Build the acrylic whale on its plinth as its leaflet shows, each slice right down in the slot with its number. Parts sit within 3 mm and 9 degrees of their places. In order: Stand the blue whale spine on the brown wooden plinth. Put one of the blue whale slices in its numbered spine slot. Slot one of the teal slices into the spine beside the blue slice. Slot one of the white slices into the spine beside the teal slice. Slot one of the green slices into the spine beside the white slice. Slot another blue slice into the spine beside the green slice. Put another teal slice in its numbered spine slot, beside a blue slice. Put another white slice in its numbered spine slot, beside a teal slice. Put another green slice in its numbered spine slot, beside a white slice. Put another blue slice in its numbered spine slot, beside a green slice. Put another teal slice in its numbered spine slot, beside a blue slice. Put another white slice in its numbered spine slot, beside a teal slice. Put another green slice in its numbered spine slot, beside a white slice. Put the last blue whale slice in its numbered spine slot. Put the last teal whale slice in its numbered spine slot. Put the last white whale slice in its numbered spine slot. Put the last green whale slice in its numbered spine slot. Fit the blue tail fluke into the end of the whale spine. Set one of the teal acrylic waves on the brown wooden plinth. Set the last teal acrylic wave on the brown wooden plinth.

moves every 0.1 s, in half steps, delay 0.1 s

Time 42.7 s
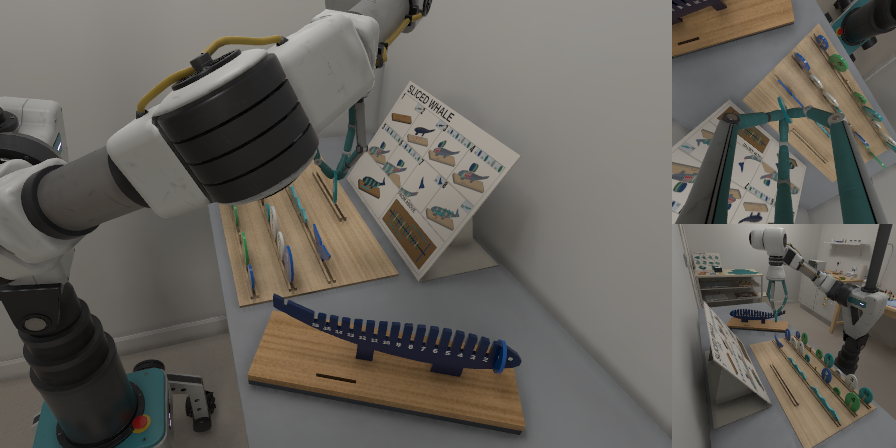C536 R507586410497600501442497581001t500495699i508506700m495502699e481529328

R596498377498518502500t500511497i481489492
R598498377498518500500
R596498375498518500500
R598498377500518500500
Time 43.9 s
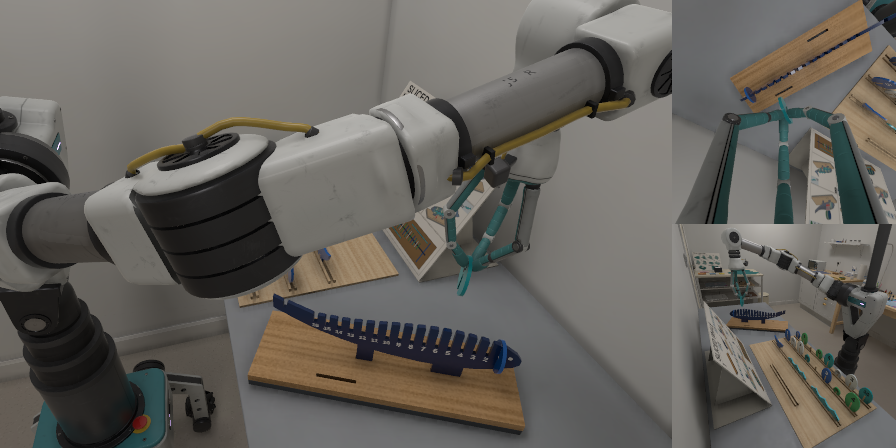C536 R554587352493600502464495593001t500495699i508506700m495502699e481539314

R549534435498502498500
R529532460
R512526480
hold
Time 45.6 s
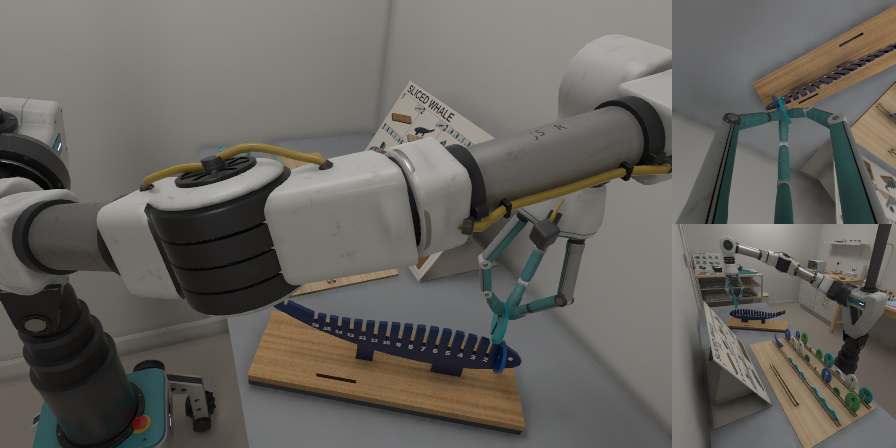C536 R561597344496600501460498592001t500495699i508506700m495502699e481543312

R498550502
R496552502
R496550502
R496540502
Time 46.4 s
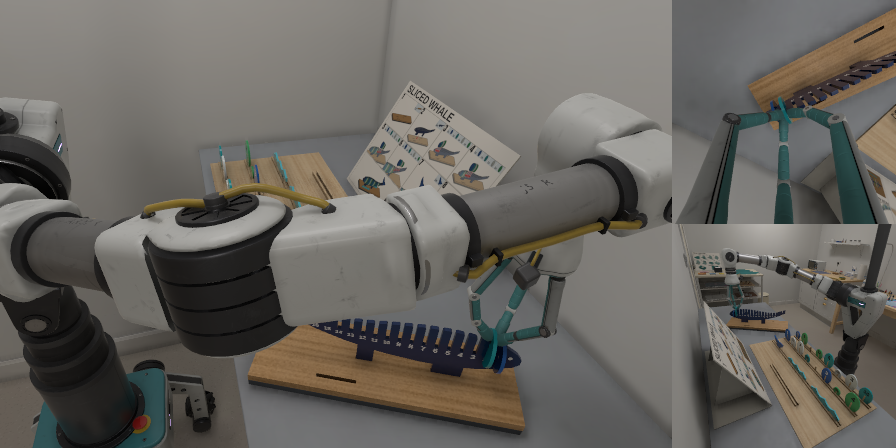C536 R561609344497600501459498591001t500495699i508506700m495502699e481548308

hold
hold
R496496502t500506498i490494496m508496497
R496494502t500501500i500500501m500500501
R496488502t500499500i501500500m499501500
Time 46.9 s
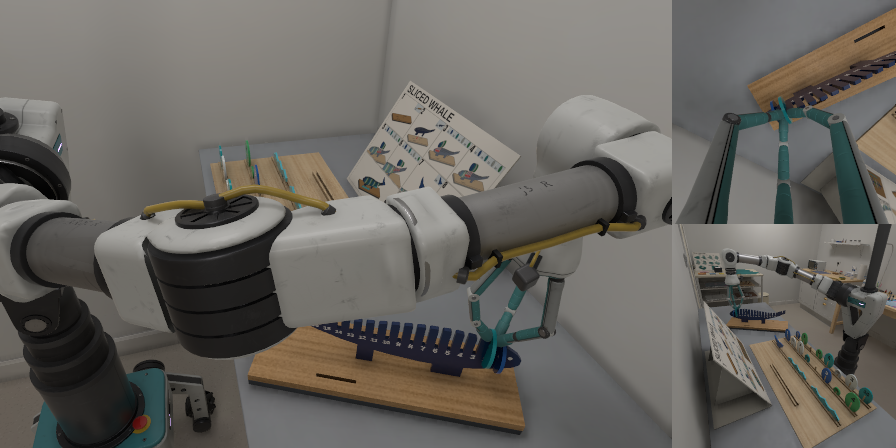C536 R561609344497600501459498591002t500495700i509506700m494502699e481548308

R496484502t500498500i501501500
R498482502t500498499i501501499m499501499
R498484502t500497499i502501499m498501499
Rt500492500i506502499m494504500
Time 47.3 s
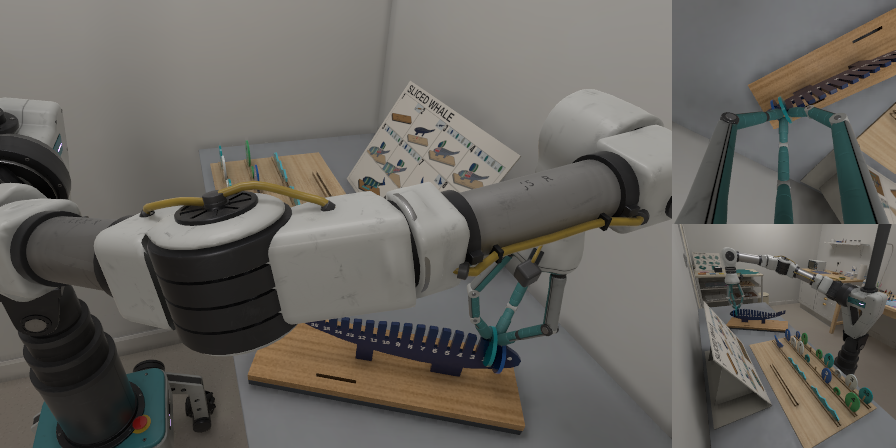C536 R561607344497600501459498591007t500492699i511508700m493503699e481547308

R496492502i505502500
Ri502500500m496503501
Ri498499500
hold
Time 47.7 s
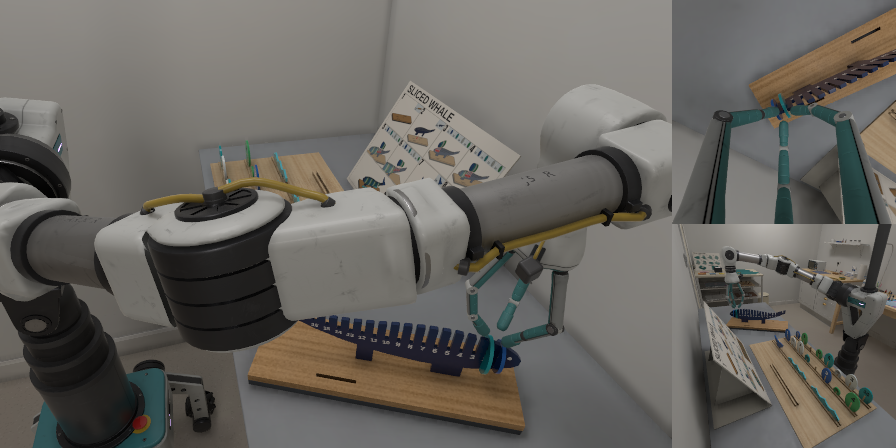C536 R561606344497600501459498591018t500485700i514508699m487507700e481547309

Ri499499500
R496496500t500497500i502501500m497502500
R496482502t500491500i507504500m492505500
R492468508t500487500i512506500m488507500
R478454526t500490500
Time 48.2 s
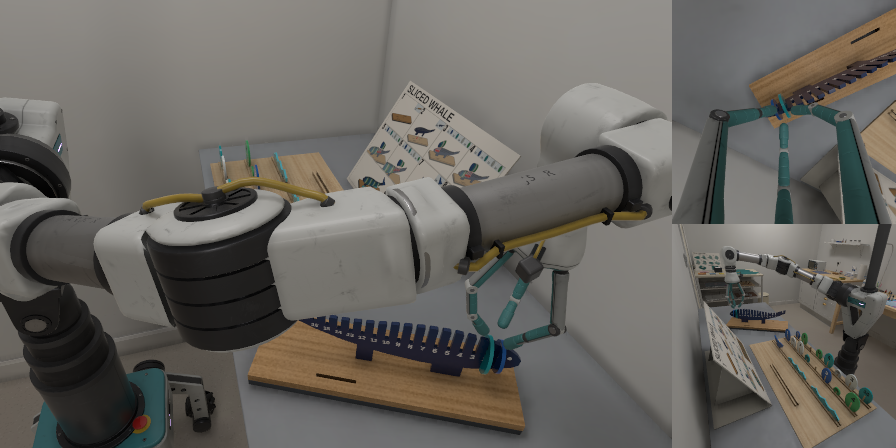C536 R561605344497600501459497591030t500478700i518511699m482510700e481547308

R457452549i505503500
R433460575500498500500
R415470597500496498500
R402482611500494500500
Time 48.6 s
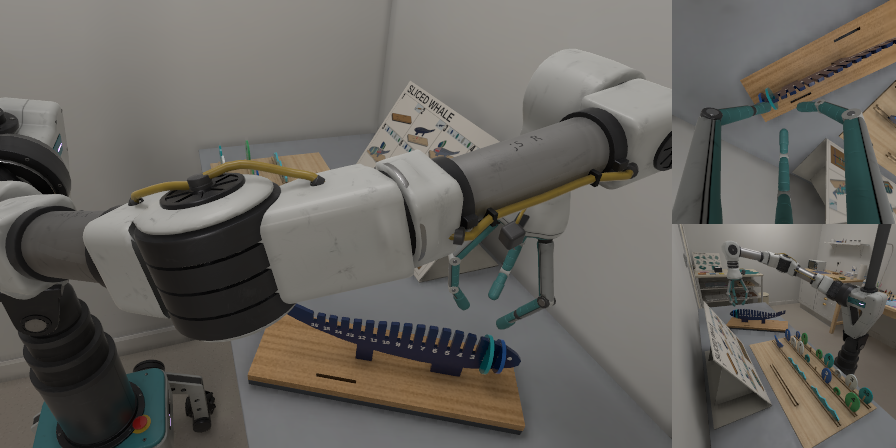C536 R554599353497600501459498591046t500471700i525515699m475515700e479543308

R396490619500492500500e492486496
R394494623500490500500e496486504
R392498623500490500500e500484512
R392498623500488500500
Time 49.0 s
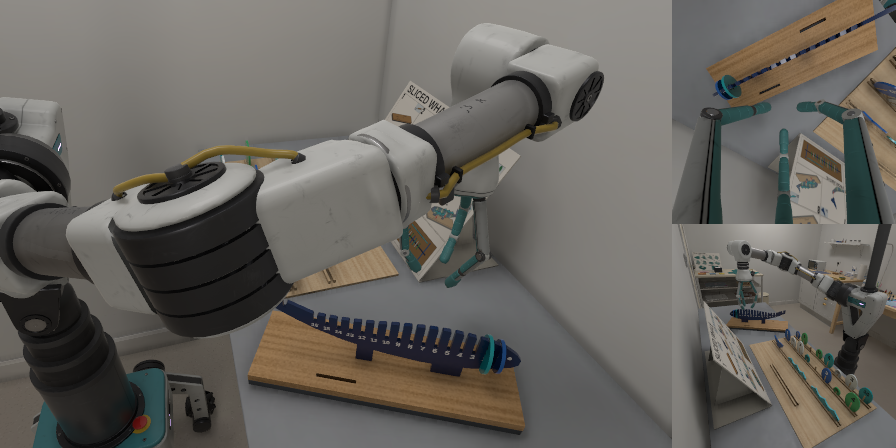C536 R539598370498600500455499589046t500471700i525515699m474515700e478540307

R392498623500488500500
R392498621500488500500
R394496621502488500500
R394498623502488500500e513482550
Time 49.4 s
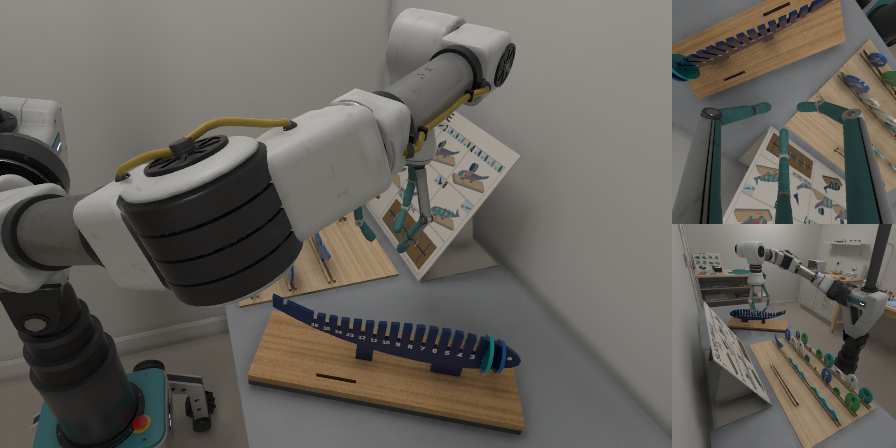C536 R523598389499600500449499586046t500471700i525515699m474515700e479538313

R394498623502488500500e513478558
R392498623500488500500
R392498621500488500500
R392496621500488500500
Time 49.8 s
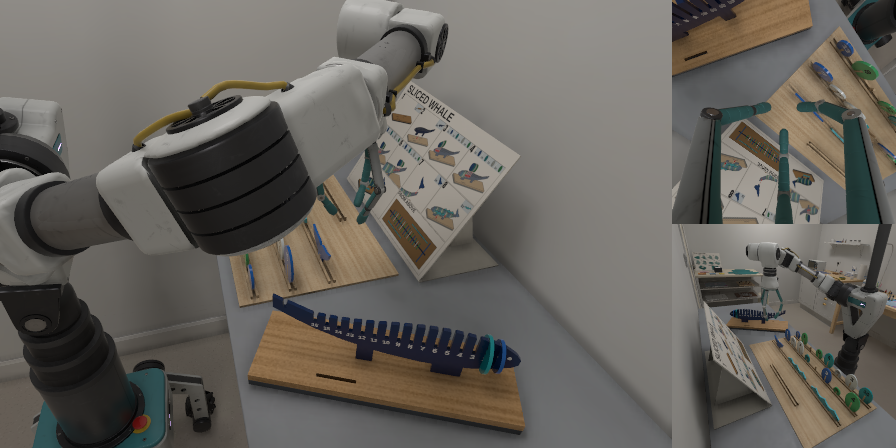C536 R508598407499600500444500583046t500471700i525515699m474515700e481533323

R394498621502488500500
R394498623502488500500
R394498623502488500500e507480598
R394498623500488500500e501476606
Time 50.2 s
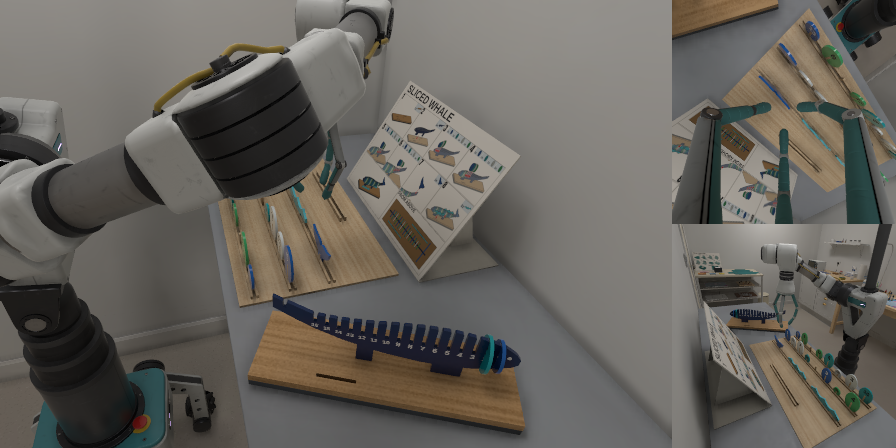C536 R492598425499600500439500579046t500471700i525515699m474515700e483530337

R392498623500488500500e496478610
R392498623500488500500e492482614
R392498621500488500500e486484618
R394500621502488500500e480486620
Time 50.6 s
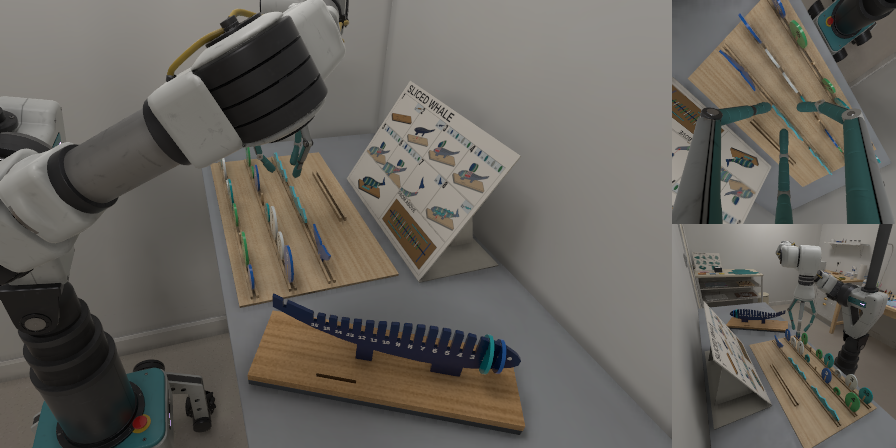C536 R477598443500600500434500575046t500471700i525515699m474515700e482526355

R394498621502488500500
R394498621502488500500
R392498623502488500500
R392500623500488500500
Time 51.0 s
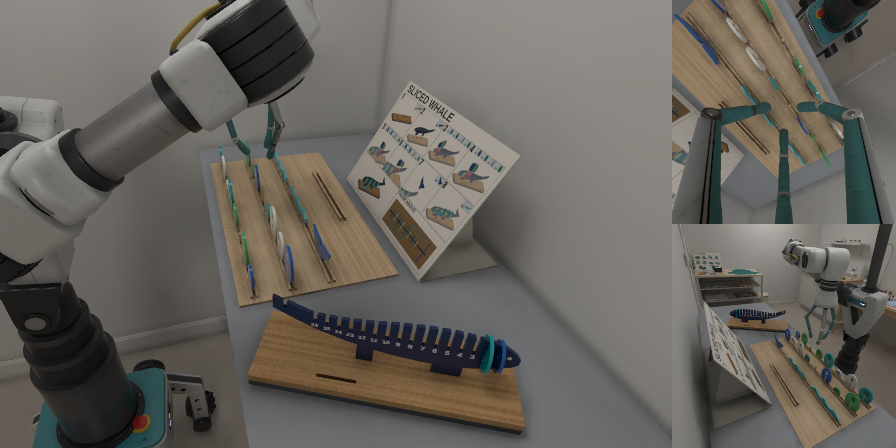C536 R461598461500600500430500571046t500471700i525515699m474515700e477524374

R392502623500490500500
R394512621500492500500
R398526615502494498500
R413550601
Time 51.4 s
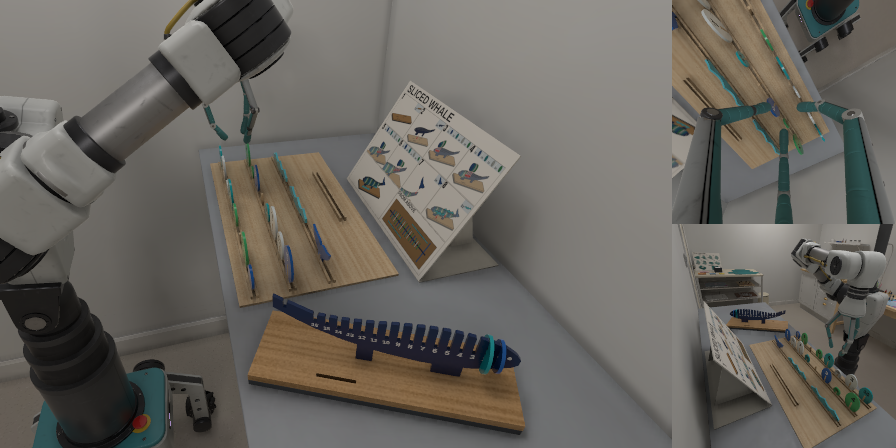C536 R446599480500600499426500568046t500471700i525515699m474515700e468524394

R427568581
R449576555502498500500
R470572534
R484556516
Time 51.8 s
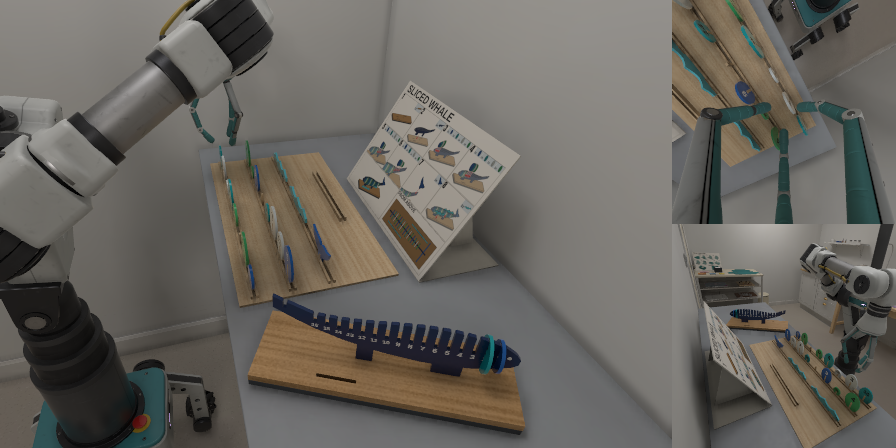C536 R437610490500600499425501567046t500471700i525515699m474515700e463529405

R492536506
R496520502
hold
hold
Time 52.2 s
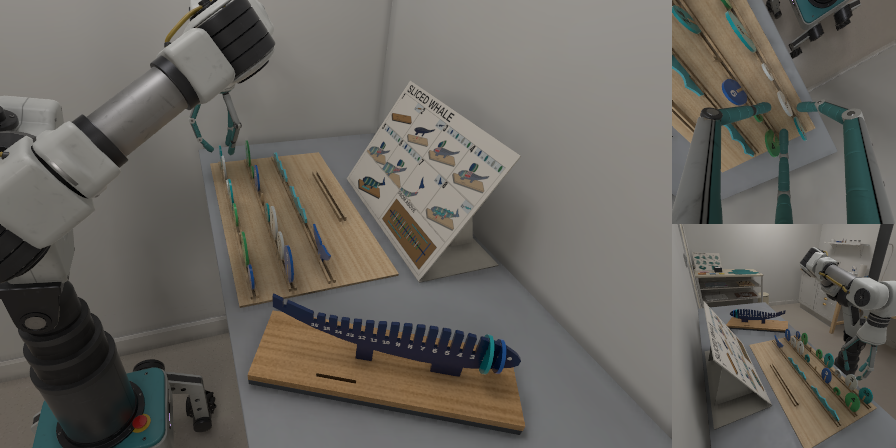C536 R436615491500600500425500566046t500471700i525515699m474515700e464532406

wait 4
R498498498
R500498496
hold
hold
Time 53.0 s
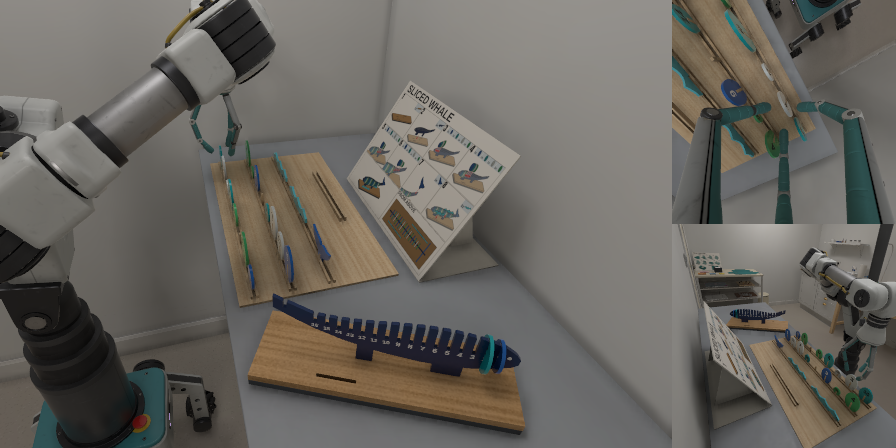C536 R436615491500600500425500566046t500471700i525515699m474515700e464532406

hold
hold
R498510500t500503500i498499500m503499500
R496522502t500505500i496497500m505497500
R496532502t500505500
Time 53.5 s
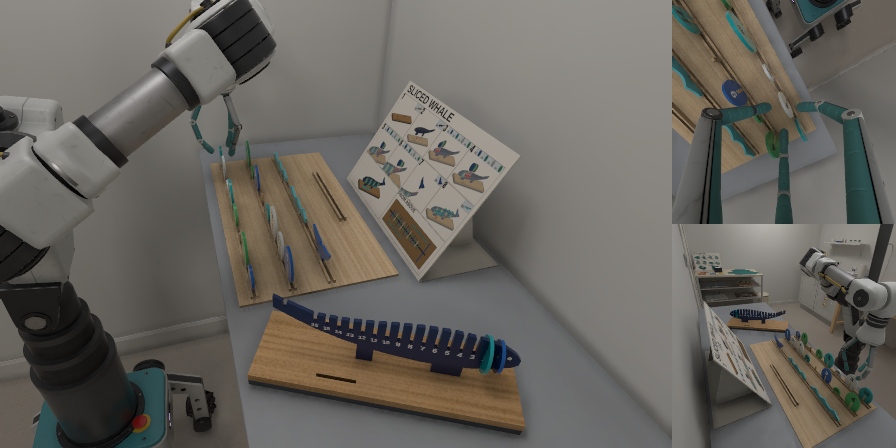C536 R436615491500600500425500566043t500473700i524514699m476514700e464532406

R496532502t500505500i496498500m505497500
R496526500t500505500i496498500m505497500
R496518500t500505500i496498500m505497500
Rt500505500i496498500m505497500
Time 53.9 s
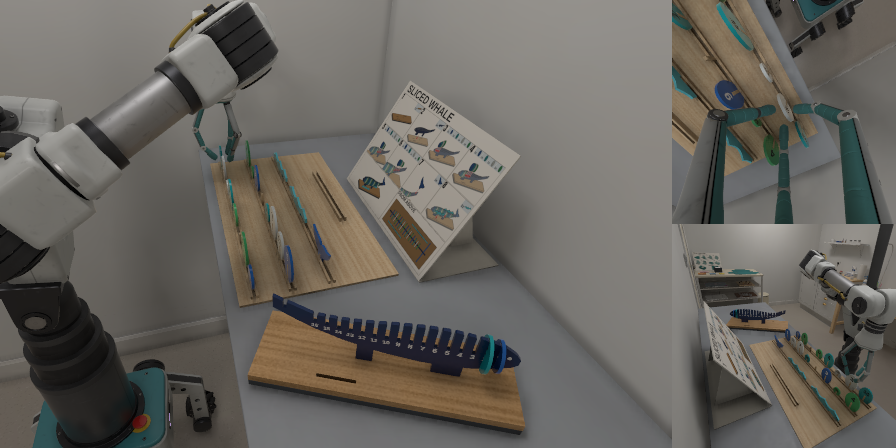C536 R436620491500600500425500566027t500480700i518511699m483510700e465534407

R498506500t500505500i496498500m505497500
Rt500505500i496498500m505497500
Rt500505500i496498500m505497500
Rt500505500i496498500m505497500
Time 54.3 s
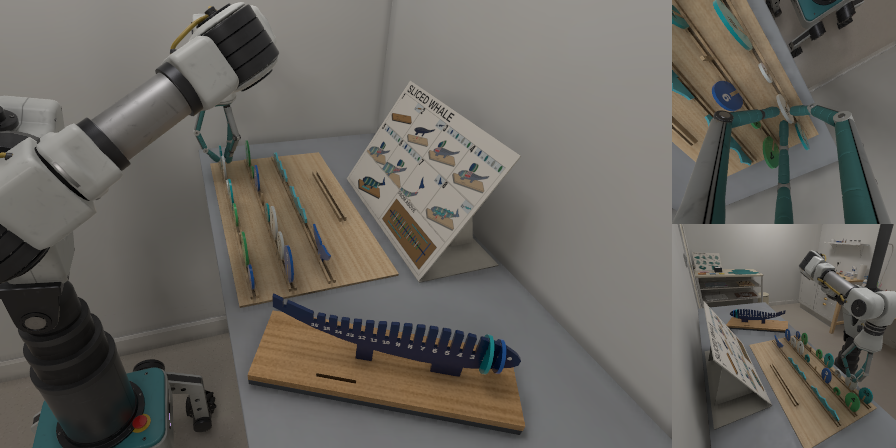C536 R436621491500600500425500566014t500487700i513508699m490506700e465534407

Rt500505500i496498500m505497500
Rt500505500i496497500m505497500
Rt500505500i496497500m505497500
Rt500505500i500499500m501500500
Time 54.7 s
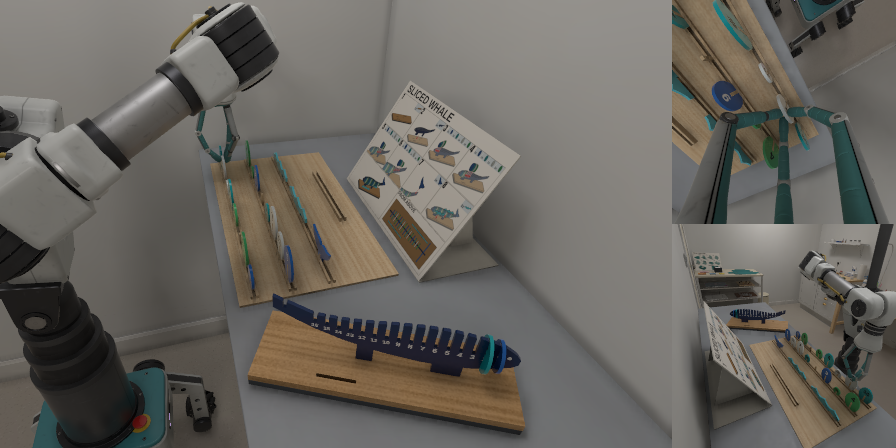C536 R436621491500600500425500566005t500492700i510506700m494503700e465535407

Rt500503499i495497498m505498498
Rt500508496i489494495m511494494
R498498500t500512494i483490492m517490491
R498494500i483490493
